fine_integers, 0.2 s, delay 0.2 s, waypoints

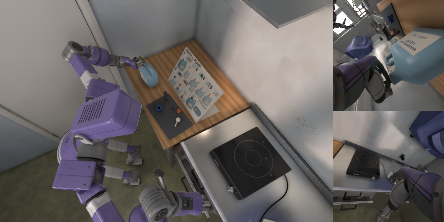R 490 -249 1157, 0 0 -100, 100 0 0, 96, tips 15 -12 123, 21 106 124, 4 106 125, -13 107 122. L 208 602 984, 82 57 -1, -57 82 1, 0, tips 16 -36 106, 19 -55 108, 7 -43 69, -10 -41 61. Base. Camera 439 -257 1870, -6 46 -88, 100 5 -5
49023,-24857,115680,22207,22210,15,9600,1494,-1203,12306,2112,10564,12424,395,10633,12532,-1255,10668,12163,20842,60178,98439,-4686,15345,4754,0,1576,-3593,10557,1868,-5498,10793,661,-4349,6912,-990,-4140,6096,0,0,0

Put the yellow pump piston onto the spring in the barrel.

49042,-24796,115694,22204,22208,8,9600,1492,-1201,12307,2113,10562,12425,393,10631,12533,-1256,10666,12164,20851,60379,98538,-4696,15350,4765,0,1576,-3493,10557,1868,-5598,10793,653,-4350,6893,-988,-4142,6155,6,6,-4
